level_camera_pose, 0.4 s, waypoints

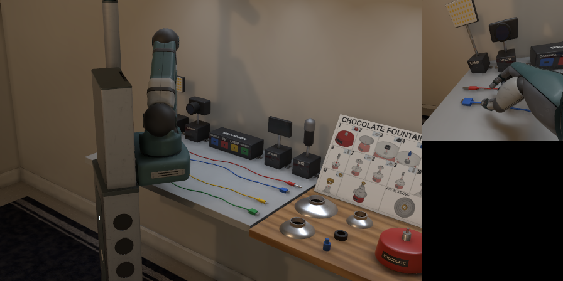R -194 899 2285, -54 60 59, 74 0 68, 19, tips 15 23 124, 15 71 126, 6 43 75. Base. Camera 946, 0 37 93, 100 -1 0
R451725821446560559574500568019t500500500i500500500m500500500 B500500500

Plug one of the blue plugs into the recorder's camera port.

R447726823443555561572498570020t500499501
